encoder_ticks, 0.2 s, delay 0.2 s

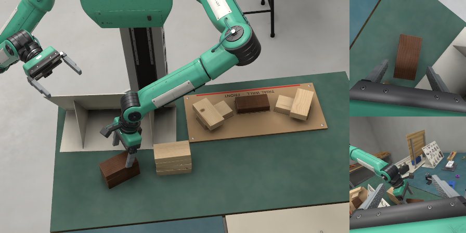R joints 17 42 -6 140 -117 52 5, 506 -164 370, 66 74 -14, 74 -67 -4, 110. L joints 96 20 -115 97 -93 49 19, 598 -7 118, 16 -26 -95, -86 -51 0, 89. Torso joints 671. Base. Camera 1536 265 1516, -61 -6 -79, -3 100 -5
2246,2529,1980,3639,722,2637,2102,110,3144,2277,738,3147,991,2608,2260,89,671,0,0,2048

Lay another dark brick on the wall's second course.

2246,2529,1980,3639,723,2637,2101,110,3115,2264,730,3121,969,2588,2260,83,671,0,0,2048
